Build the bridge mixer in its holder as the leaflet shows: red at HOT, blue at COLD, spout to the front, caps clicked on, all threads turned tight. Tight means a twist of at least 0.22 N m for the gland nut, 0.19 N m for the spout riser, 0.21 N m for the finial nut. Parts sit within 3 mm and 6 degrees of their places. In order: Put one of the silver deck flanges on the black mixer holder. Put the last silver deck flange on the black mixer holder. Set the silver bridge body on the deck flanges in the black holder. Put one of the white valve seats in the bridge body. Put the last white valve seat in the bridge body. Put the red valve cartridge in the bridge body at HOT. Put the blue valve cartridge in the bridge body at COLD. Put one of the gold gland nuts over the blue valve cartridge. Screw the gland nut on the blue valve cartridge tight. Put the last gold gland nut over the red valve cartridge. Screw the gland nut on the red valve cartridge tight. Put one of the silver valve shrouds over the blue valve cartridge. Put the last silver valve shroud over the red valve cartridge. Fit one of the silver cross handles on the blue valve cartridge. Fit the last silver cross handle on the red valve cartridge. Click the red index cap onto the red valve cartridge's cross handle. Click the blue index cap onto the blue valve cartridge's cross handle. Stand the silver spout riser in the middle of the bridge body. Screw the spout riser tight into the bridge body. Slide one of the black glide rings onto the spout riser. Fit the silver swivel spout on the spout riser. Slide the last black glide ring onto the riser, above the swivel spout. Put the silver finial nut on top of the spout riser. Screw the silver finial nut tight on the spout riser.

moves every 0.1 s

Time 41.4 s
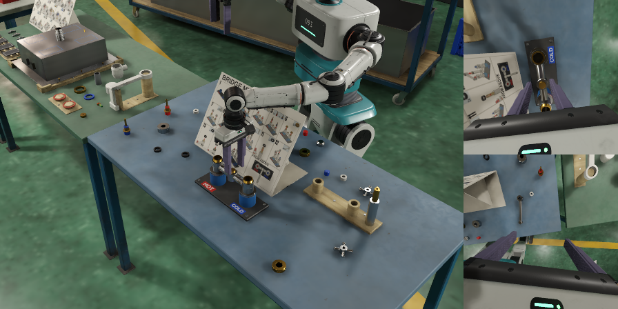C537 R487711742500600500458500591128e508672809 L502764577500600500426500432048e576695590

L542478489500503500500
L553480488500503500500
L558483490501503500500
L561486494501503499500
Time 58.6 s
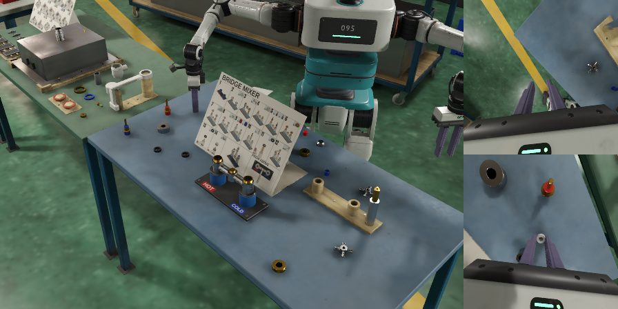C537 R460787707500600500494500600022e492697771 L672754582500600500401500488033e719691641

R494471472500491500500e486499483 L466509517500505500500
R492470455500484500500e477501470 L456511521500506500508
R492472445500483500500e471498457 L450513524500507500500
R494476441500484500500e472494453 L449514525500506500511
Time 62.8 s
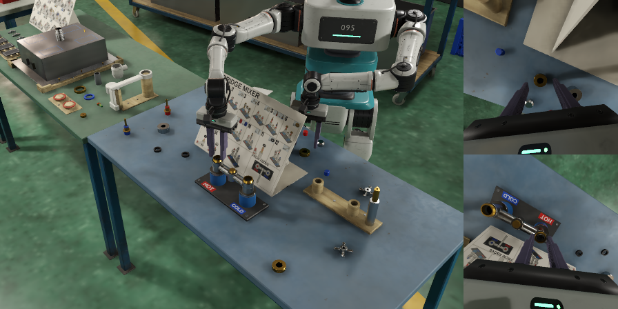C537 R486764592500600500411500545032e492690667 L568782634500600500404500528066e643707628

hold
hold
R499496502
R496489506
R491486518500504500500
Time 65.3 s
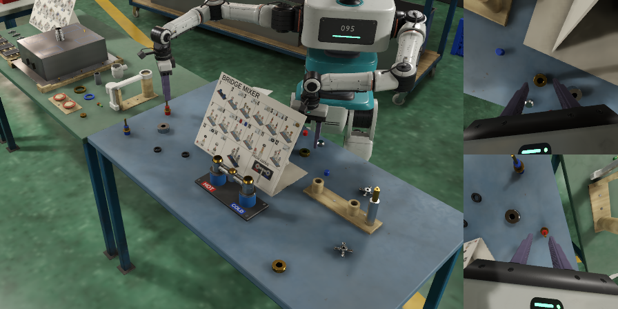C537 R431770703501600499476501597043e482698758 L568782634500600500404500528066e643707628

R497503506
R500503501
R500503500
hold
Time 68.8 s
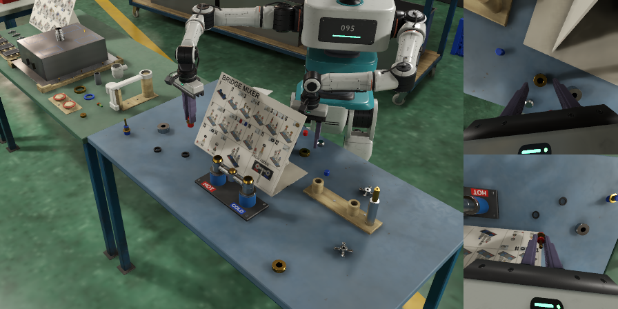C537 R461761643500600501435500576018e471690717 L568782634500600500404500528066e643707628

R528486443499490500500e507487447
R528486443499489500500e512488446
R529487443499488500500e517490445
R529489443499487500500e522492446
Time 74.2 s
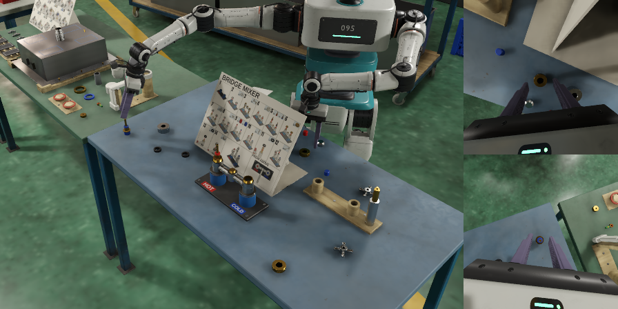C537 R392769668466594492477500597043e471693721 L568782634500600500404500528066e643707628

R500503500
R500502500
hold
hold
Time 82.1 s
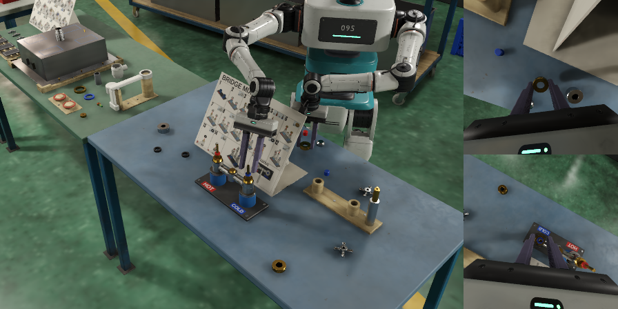C537 R511753563484593468411500545032e502686657 L568781634499600500404500528040e643706628

R503473509504500498500 L501439500
R506484516508500496500 L500438500
R509492529511500495500 L499440500
R514497541514500494500 L500444500
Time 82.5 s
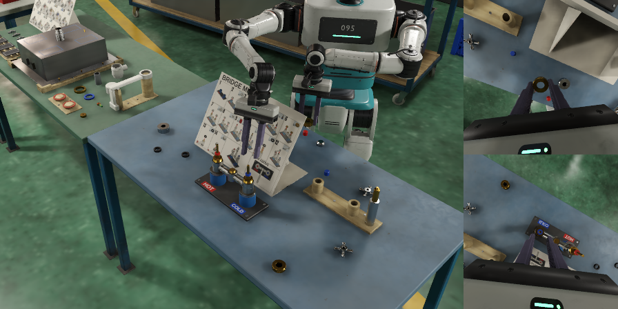C537 R514744571489597478411500545032e502681659 L568754633499600500404500528040e643692627

R514502544515500493500 L500456500
R513505539514500493500 L500471500
R509506528511500494500 L500486500
R505504517508500496500
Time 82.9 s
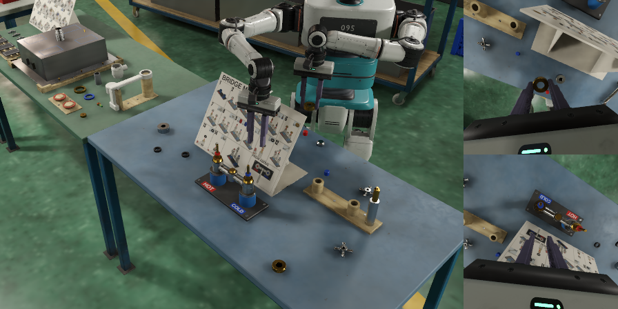C537 R519746587498600496411500545032e498681661 L568740634500600500404500528040e642684627

R503502508
hold
L500500500
hold
hold
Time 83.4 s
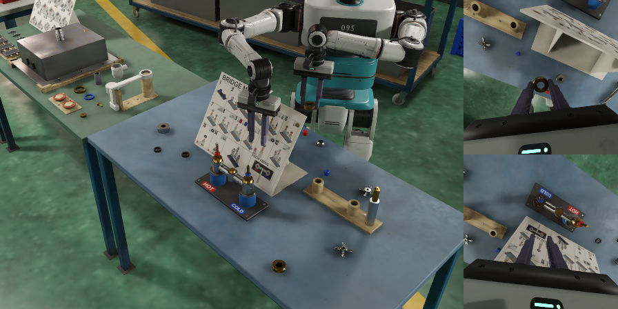C537 R520746589500600500411500545032e498682661 L568740633500600500404500528040e642684627

B500500496
B500500488
B501500480
B501500472
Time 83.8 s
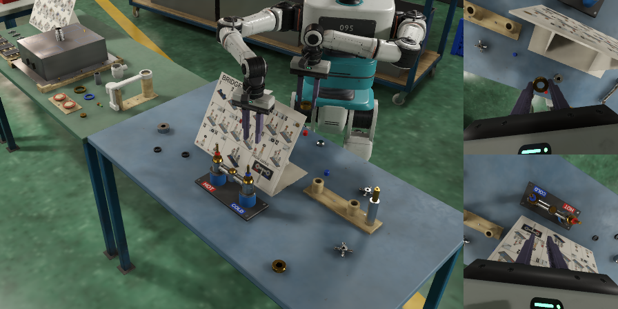C537 R514746593500600500413500549032e497682665 L564740635500600500405500533040e639684626

R499500500 L499500500 B501500464
R499500501 B501500456
B501500450
B502500444
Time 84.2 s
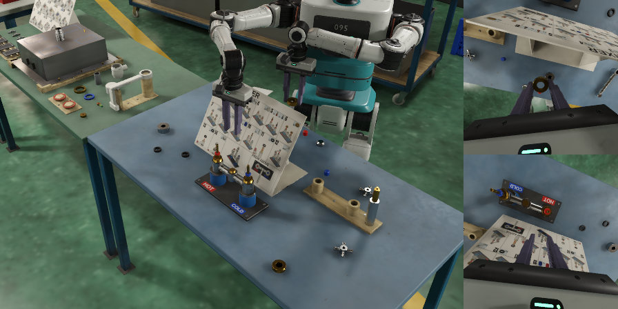C537 R497746608500600500420500560032e490682680 L552740642500600500411500546040e626684623

R500500500 B502500438
R499500500 B502500433
R499500501 B502500429
B502500425
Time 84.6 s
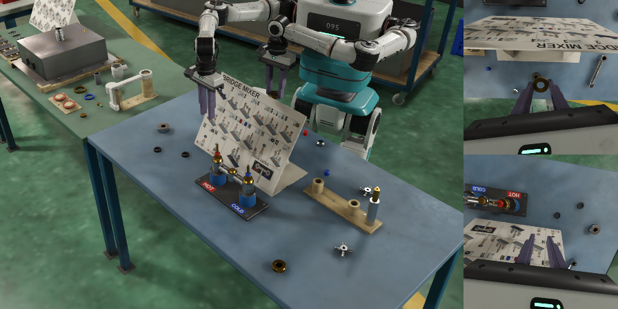C537 R475746633500600500435500576032e483682704 L537740655500600500423500563040e605684621

L500500501 B502500422
B502500420
B502499419
B503499419
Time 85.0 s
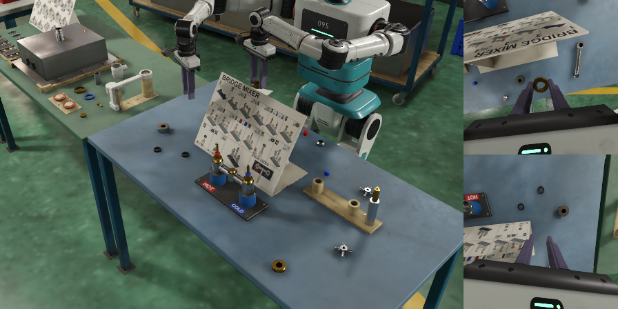C537 R457746669500600500456500590032e483682735 L522740675500600500441500580040e580684625

B503500420
B502500421
B502500424
B502500427
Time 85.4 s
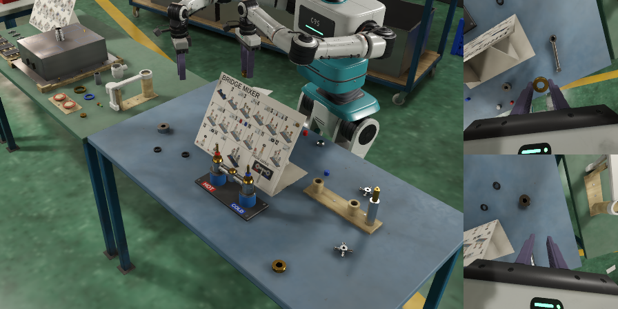C537 R448746706500600500478500598032e489682765 L513740696500600500462500592040e557684634

B502500430
B502500435
L500499500 B502500441
B501500447
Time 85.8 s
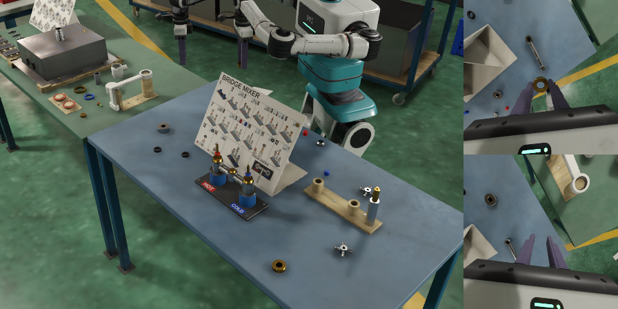C537 R448746737500600500498500600032e500682788 L510740715500600500480500598040e540684645

B501500453
B501500460
R500500499 L500500499 B501500467
B501500475
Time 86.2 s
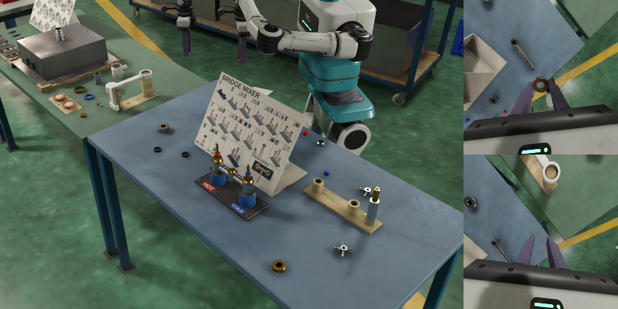C537 R451746755500600500509500600032e509682801 L510740726500600500492500600040e531684654

R500500499 B501500484
R500500498 L500500499 B500500492
hold
hold
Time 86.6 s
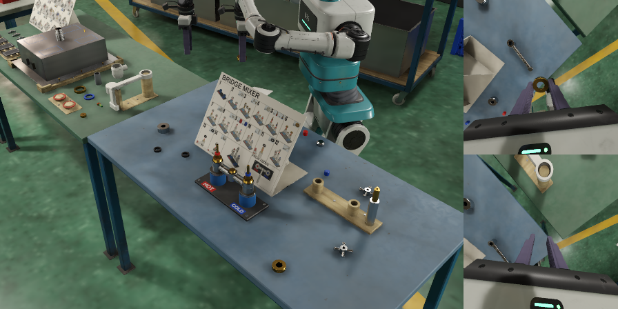C537 R451746758500600500511500599032e512682803 L510740728500600500494500600040e529684656

hold
hold
L500488496
L500477490500498500500e503480491
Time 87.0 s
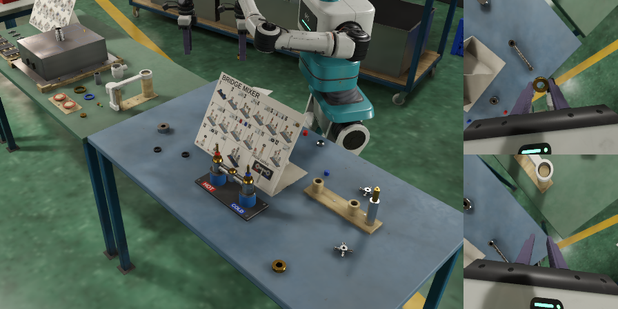C537 R451746758500600500511500599032e512682803 L510736727500600500494500600040e529683656

L501471477500488500500e505473480
L501471464500478500500e508474467
L501474452500473500500e513474456
L501479444500471499500e516480451
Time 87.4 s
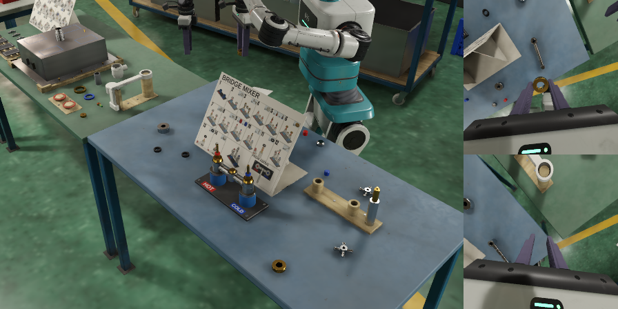C537 R451746758500600500511500599032e512682803 L510724710499600500461499592040e533672642

L501484440500473499500e519489449
L501487439499475499500
L502491438499477499500
L502493438499478499500
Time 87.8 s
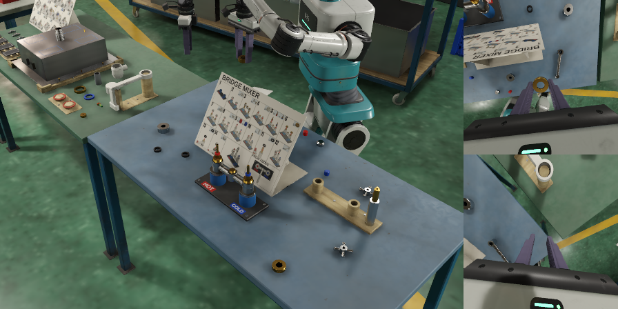C537 R451746758500600500511500599032e512682803 L510719683499600500430499571040e542669620

L501495438499479499500e532495458
L501496438499479500500e536492461
L501498438500480500500e535501464
L501500438500481499500e532507469
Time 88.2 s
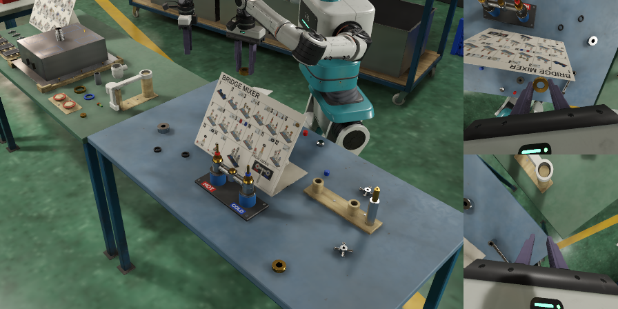C537 R451746758500600500511500599032e512682803 L511718655500600501411499546040e557668602

L501502438499480499500e531509473
L501502439499480500500e531509476
L501504439499480500500e529509480
L501505438499480500500
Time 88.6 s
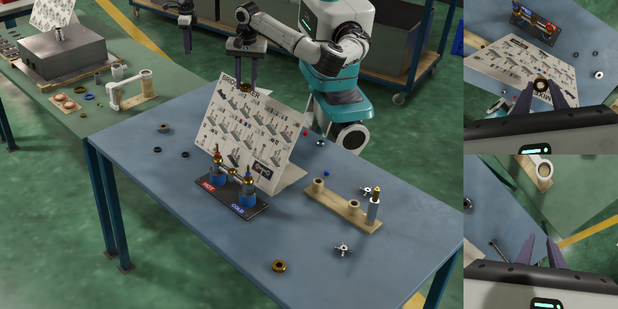C537 R451746758500600500511500599032e512682803 L511720628500600501401500516040e571672591

L501507439499480500500
L501509439499480500500
L501511439499479500500
L501512440499478500500
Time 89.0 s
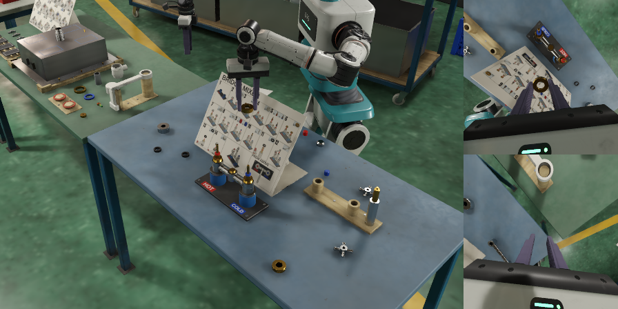C537 R451746758500600500511500599032e512682803 L512724601500600501401500484040e581677585

L501515441499476500500
L501518441499475500500e511506496
L501523444499472501500e507505497
L500527449499471501500
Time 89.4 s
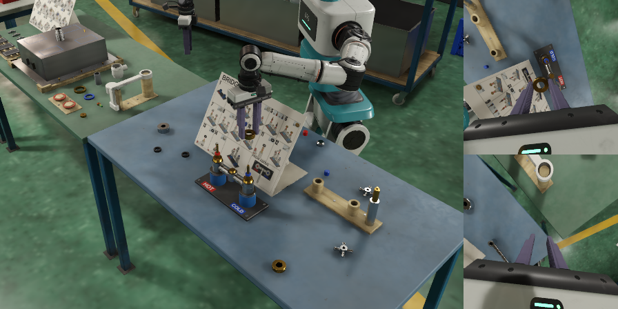C537 R451746758500600500511500599032e512682803 L512733575500600501416501446040e585681583

L499529460499477500500
L499529472499485500500
L499525485499493501500
L499519494
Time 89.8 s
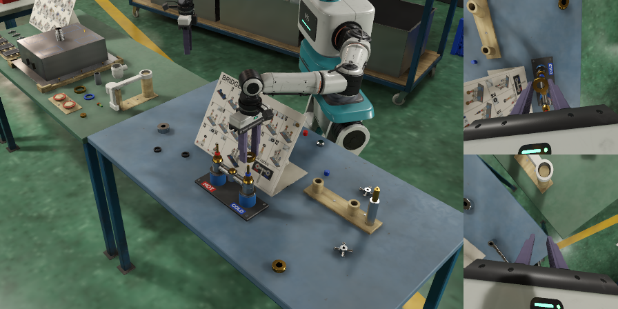C537 R451746758500600500511500599032e512682803 L512745565500600501428500431040e585684583

L499512499
L499506500
L499503501
L500502501
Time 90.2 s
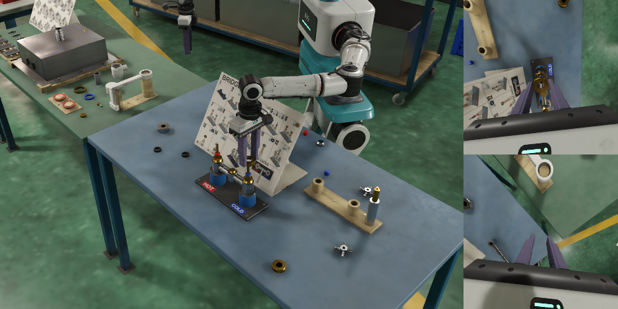C537 R451746758500600500511500599032e512682803 L512748565500600500427500431040e585686583

hold
hold
hold
L499500499
L499502498
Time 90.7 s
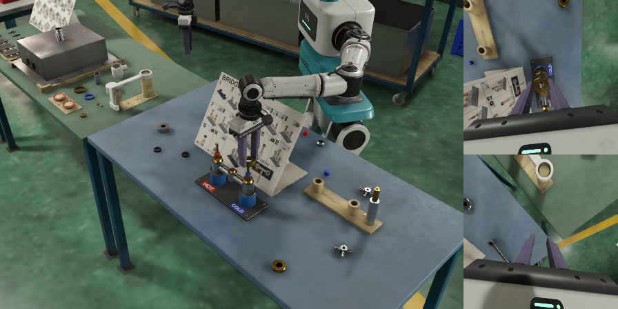C537 R451746758500600500511500599032e512682803 L512748564500600500427500431040e585686583

L500506499
L500509499
L500513499
L500517500
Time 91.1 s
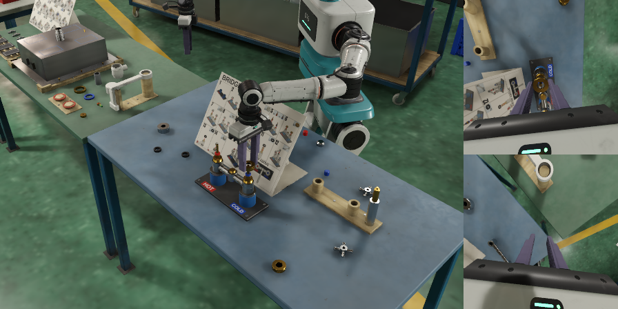C537 R451746758500600500511500599032e512682803 L512753564500600500427500431040e585687583

L500519500
L500518500
L500518501
L500517501
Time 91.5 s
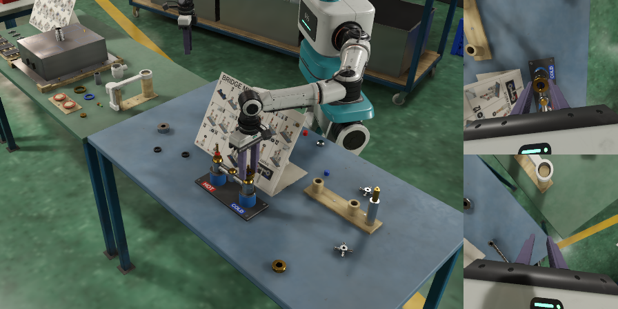C537 R451746758500600500511500599032e512682803 L512761564500600500427500431040e585689583

L499513500
L500507500
L500503500
hold
hold
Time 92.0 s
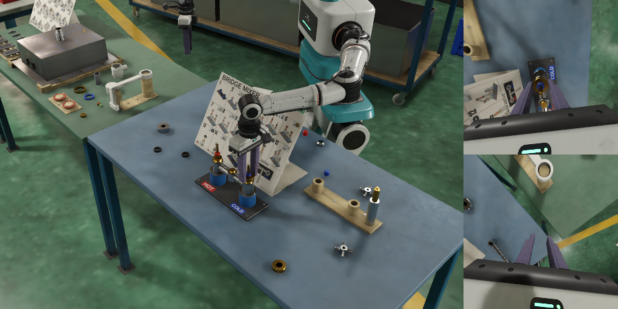C537 R451746758500600500511500599032e512682803 L512764564500600500427500431040e584691583

L500502499500521500500
L500502499500543500500
L500502499499551500500e500497501
L500502499499551500500
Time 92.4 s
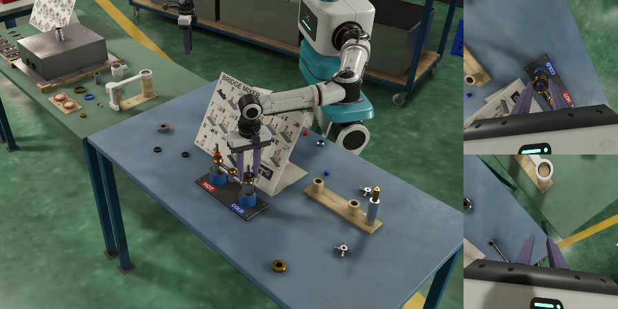C537 R451746758500600500511500599032e512682803 L512764564500600500403500476040e584690583

L500501499500551500500
L499501499500551500500
L499501499500551500500
L499501500500552500500
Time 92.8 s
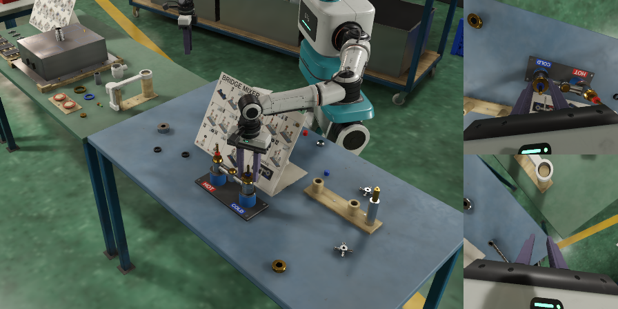C537 R451746758500600500511500599032e512682803 L512764564500600500413500550040e584690583

L499501500500552500500
L499501500500548500511
L499500500500531500500
L499500500500514500500
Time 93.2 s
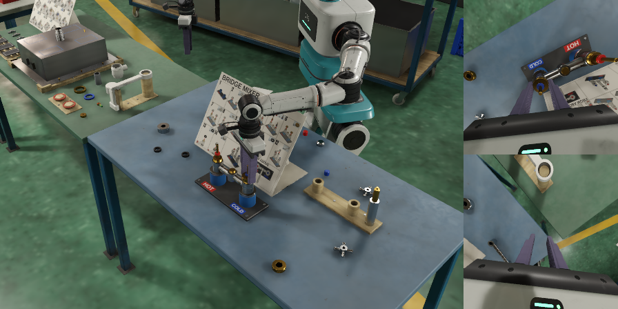C537 R451746758500600500511500599032e512682803 L512764564500600500461500592040e584691583

hold
hold
hold
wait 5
L501501500
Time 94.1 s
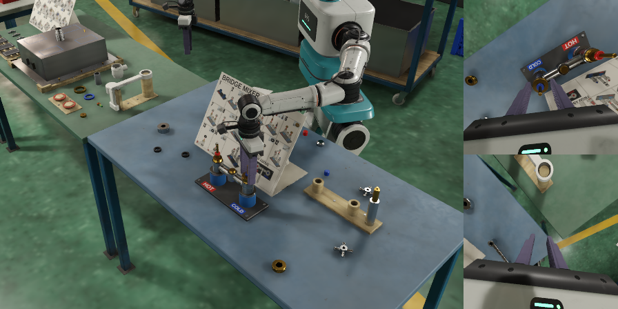C537 R451746758500600500511500599032e512682803 L512764564500600500465500594051e584691583

hold
L501500500
hold
hold
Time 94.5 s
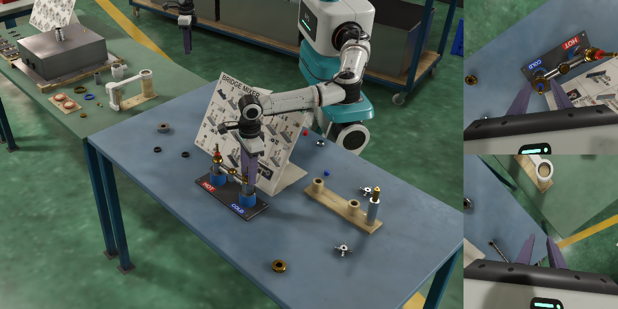C537 R451746758500600500511500599032e512682803 L512764564500600500465500594051e585691583

L500500500500476500500e499496501
L500500500500451500500
L499500500500442501500
L500500500500441500500
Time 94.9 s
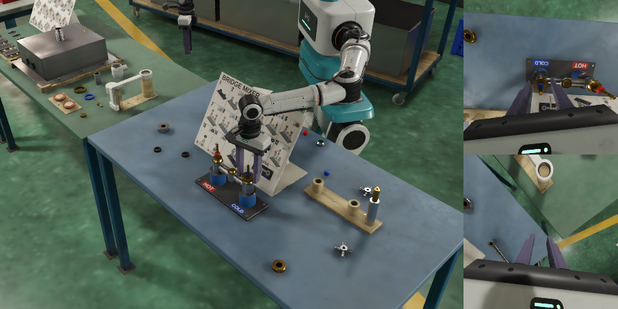C537 R451746758500600500511500599032e512682803 L512764564500600500413500549051e585690582

L500500500500442500500
L500500500500442500500
L500500500500442500500
L500500500500442500500e499497501
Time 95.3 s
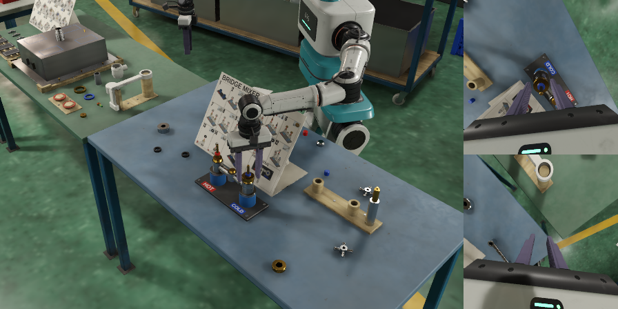C537 R451746758500600500511500599032e512682803 L512764564500600500407500463051e585691583

L500500500500441500500
L499500500500441501500
L500500500500442500500
L501500500500442500500
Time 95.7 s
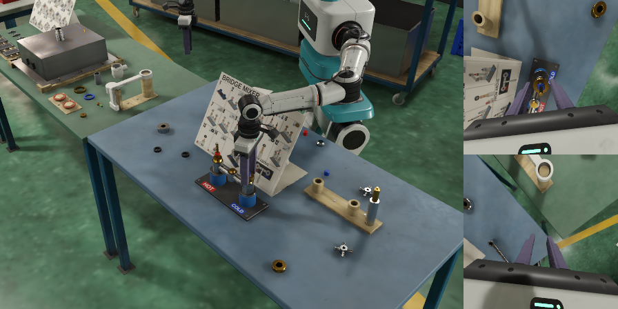C537 R451746758500600500511500599032e512682803 L512764564500600500471500404051e584690583

L500500500500442500500
L500500500500442501500e500497500
L500500500500442500500
L500500500500441500500
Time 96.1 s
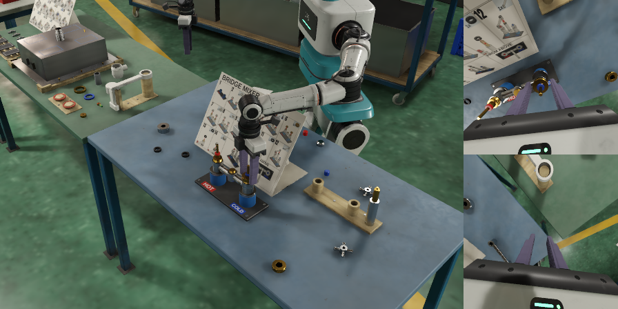C537 R451746758500600500511500599032e512681803 L512764564500600500556500417051e585690583

L500500500500441500500
L500500500500442500500
L500500500500442500500
L500500500500442500500e500497501
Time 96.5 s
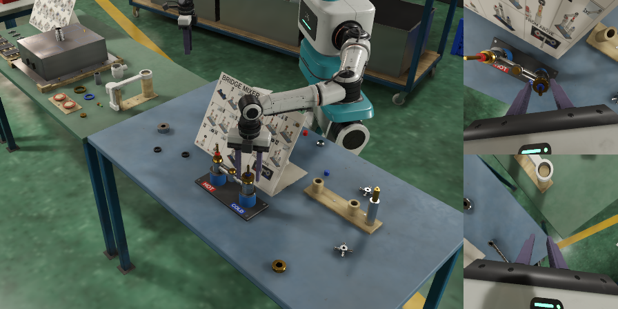C537 R451746758500600500511500599032e512681803 L512764564500600500600500492051e585690583

L500500500500442500500
L500500501500442500500
L500500500500441500500
L500500500500441500500
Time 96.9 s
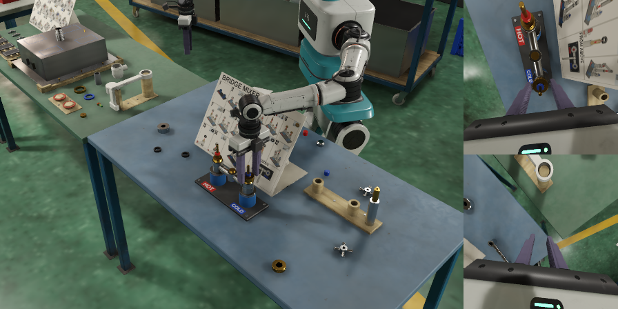C537 R451746758500600500511500599032e512681803 L512764564500600500569500573051e585690583

L500500500500442500500
L500500500500446500478e499497501
L500500500500465500500
L500499500500485500500
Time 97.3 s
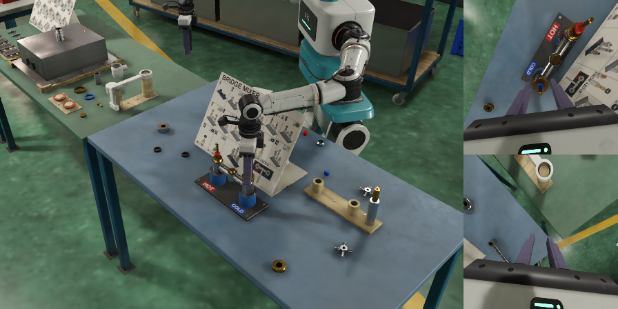C537 R451746758500600500511500599032e512682803 L512764564500600500511500599051e585689583

hold
hold
L500501500
hold
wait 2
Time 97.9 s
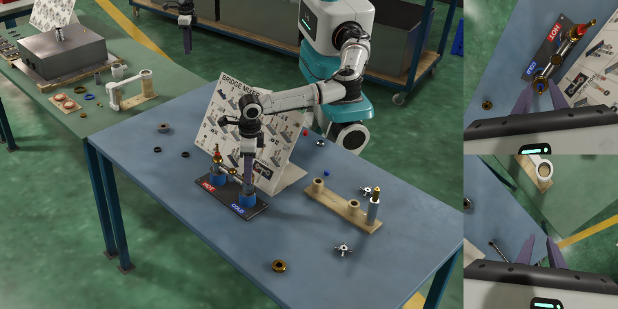C537 R451746758500600500511500599032e512682803 L512764564500600500509500600040e585689583

L500501500500525500500
L500501500500550500500
L500501500500558500500
L500501500500558500500
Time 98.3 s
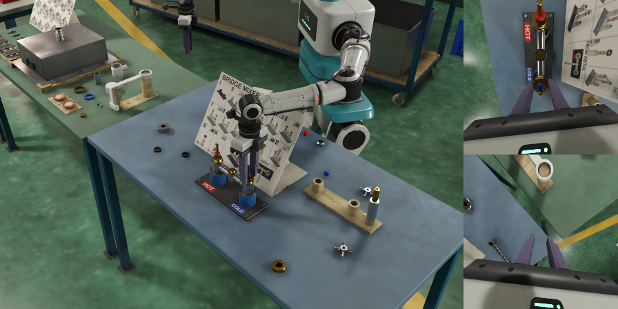C537 R451746758500600500511500599032e512682803 L512764564500600500572500570040e585689582

L500501500500558500500
L500501500500558499500
Re500501500 L500501501500558499500e499497500
L501501501500559500500
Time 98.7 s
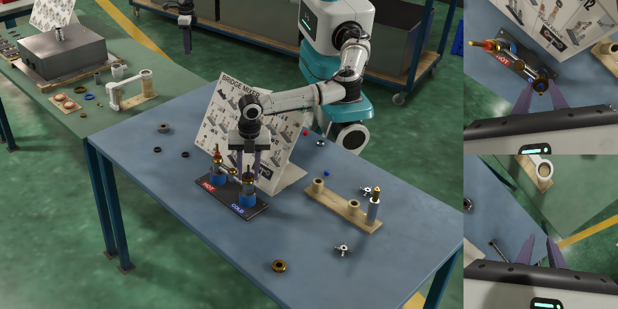C537 R451746758500600500511500599032e512682803 L512764564500600500599500489040e585690583

L501501501500559500500
L501501500500558499500
L501501500500558499500
L501501500500559500500
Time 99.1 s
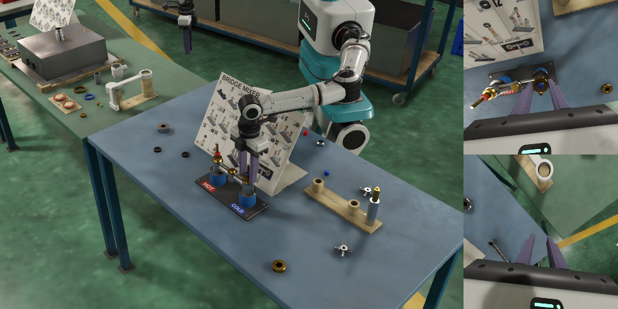C537 R451746758500600500511500599032e512682803 L512764564500600500553500415040e585690583

L501501500500559500500
L501501500499558500500
L501501500499558499500e499498501
L501501500500558499500
